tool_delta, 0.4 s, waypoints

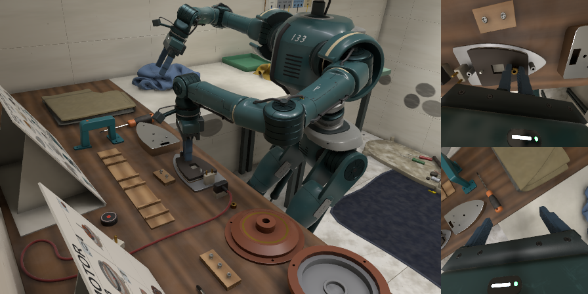R -203 377 1287, -47 87 -13, -26 0 97, 100. L -74 517 899, 0 100 -1, -28 1 96, 14. Base. Camera 558, 2 48 88, 100 -4 0

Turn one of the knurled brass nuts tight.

R500500500 L500499500500500601495 B500500500
